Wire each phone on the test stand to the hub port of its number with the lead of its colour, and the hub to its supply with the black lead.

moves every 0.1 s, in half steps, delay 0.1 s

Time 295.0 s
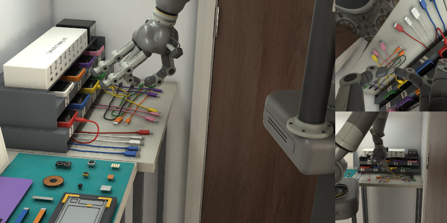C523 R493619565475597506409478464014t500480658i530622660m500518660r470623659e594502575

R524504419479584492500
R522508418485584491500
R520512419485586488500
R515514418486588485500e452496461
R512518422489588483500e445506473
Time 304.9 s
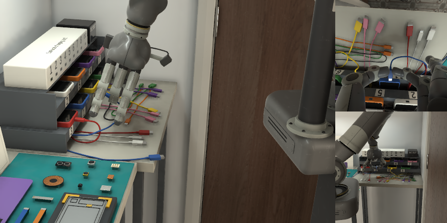C523 R475624557473596505490503401004t500484658i530603672m500512661r470606672e577513582

Ri500513491r500509493
Rt500507496i500513491r500512492
Ri500512491r500513490
Rm500489493r500512490
hold
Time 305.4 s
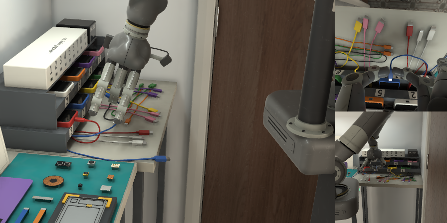C523 R475624557473596505490503401004t500484658i530623659m500512661r470619661e577513582

hold
hold
hold
hold
hold
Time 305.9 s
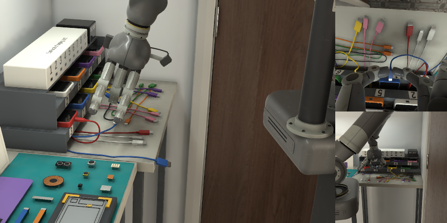C523 R475624557473596505490503401004t500484658i530625657m500512661r470626656e577513582

hold
hold
hold
hold
hold
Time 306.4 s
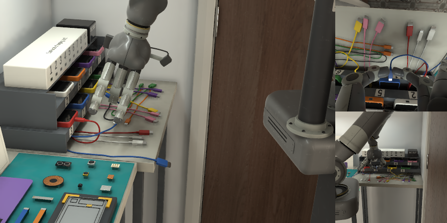C523 R475624557473596505490503401004t500484658i530625657m500512661r470626656e577513582

R521502499496500498500
R542504495495498496500
R557506493492498495500
R564510486491500494500
R561514466491500494500
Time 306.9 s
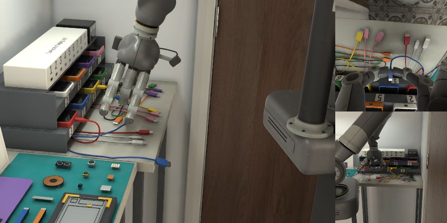C523 R485626556476597501491498400004t500484658i530625657m500512661r470626656e585511583

R555516444494498494500e515492498
R539516426e494490487
R526518417499500498500
R521518413
R521516416
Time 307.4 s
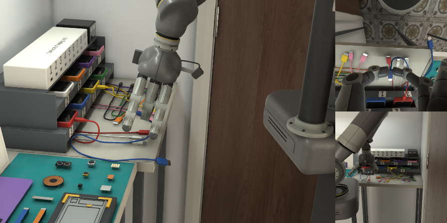C523 R497630538478598498491496400004t500484658i530625657m500512661r470626656e583507578

R519516424
R513518435
R508528457
R506536480
R503532493
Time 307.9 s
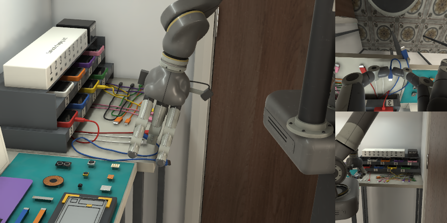C523 R501637521479598498491496400004t500484658i530625657m500512661r470626656e573506571

R502524499
R500514500
R500504500
hold
hold
